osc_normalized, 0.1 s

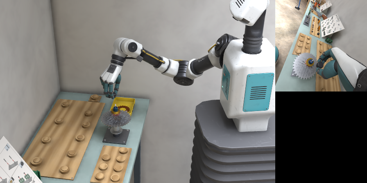R 484 -326 212, 0 -1 -100, 59 80 0, 16, tips 15 31 124, 24 62 125, 6 61 125, -10 43 56, -22 42 51. Base. Camera 495 1291 1208, -6 -85 -52, -100 7 0

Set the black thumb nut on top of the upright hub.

[-0.014, 0.039, -0.010, -0.004, 0.000, 0.044, 0.97, 0.000, 0.000, 0.000, 0.000, 0.000, 0.000, 0.000, 0.000, 0.000, 0.000, 0.000, 0.000, 0.000, 0.000, 0.000, 0.000, 0.000, 0.000]
